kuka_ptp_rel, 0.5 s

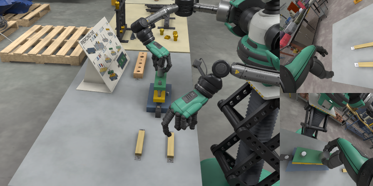R joints 100 36 -99 80 -49 93 78, 453 -115 168, -1 -1 -100, -82 58 0, 24, tips 14 27 124, 24 66 125, 6 66 124, -10 42 56, -22 42 51. L joints 116 85 -106 112 69 -65 43, 500 395 215, 0 0 -100, -98 -20 0, 67, tips 15 -6 124, 24 -88 126, 7 -87 126, -10 -41 66, -21 -39 60. Torso joints 274. Base. Camera 732 1115 782, -13 -85 -51, -99 14 0

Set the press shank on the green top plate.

R: PTP_REL {A1 5.20, A2 17.80, A3 -5.19, A4 23.18, A5 -10.76, A6 -34.29, A7 52.79}
R: GRIP(9.2)
L: PTP_REL {A1 -0.04, A2 -0.06, A3 -0.03, A4 -0.16, A5 0.05, A6 0.09, A7 -0.08}
